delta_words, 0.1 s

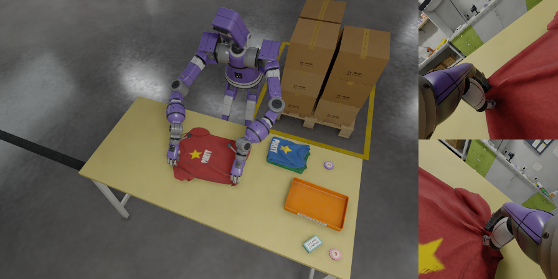R -277 1417 888, 0 100 0, -32 0 -95, 15, tips 16 35 122, 21 64 124, 4 66 124, -13 64 122. L 77 1415 770, 0 100 -1, 32 1 95, 26, tips 15 -27 124, 21 -67 125, 4 -69 125, -13 -67 122. Base. Camera 1432, -4 80 60, 100 5 0

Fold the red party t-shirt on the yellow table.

R down 1 tipaway 0 close 5t500502500i500497499m500498499r500498500 L down 3 away 1 tipaway 0 close 19t501484496i500508498m500503499r500503500 B500500500
